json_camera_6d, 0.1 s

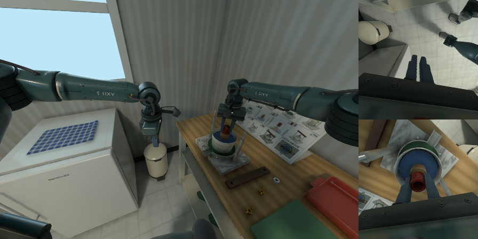R 230 46 584, 0 83 56, -93 -20 30, 29. L -93 93 482, 0 82 57, -1 57 -82, 8. Base. Head 10 34. Camera 1393, 0 -83 -56
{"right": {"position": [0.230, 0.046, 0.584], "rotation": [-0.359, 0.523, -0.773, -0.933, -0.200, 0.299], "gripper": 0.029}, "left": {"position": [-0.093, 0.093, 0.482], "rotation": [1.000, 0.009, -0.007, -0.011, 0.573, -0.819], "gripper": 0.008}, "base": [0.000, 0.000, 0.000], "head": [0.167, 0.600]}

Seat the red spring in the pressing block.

{"right": {"position": [0.230, 0.046, 0.584], "rotation": [-0.359, 0.522, -0.774, -0.933, -0.198, 0.300], "gripper": 0.042}, "left": {"position": [-0.092, 0.093, 0.482], "rotation": [1.000, 0.009, -0.007, -0.011, 0.573, -0.820], "gripper": 0.009}, "base": [0.000, 0.000, 0.000], "head": [0.167, 0.600]}
